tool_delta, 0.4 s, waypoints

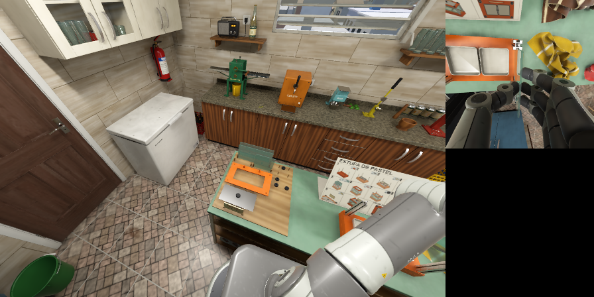R 929 655 146, 11 99 -5, 90 -12 -41, 0, tips 0 -12 175, 30 9 178, 0 9 178, -30 9 178. Base. Camera 934, 0 72 70, 100 0 0

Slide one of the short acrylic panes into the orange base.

R500492566499501500500t500525487i500486494m500485493r500487494 B500500500
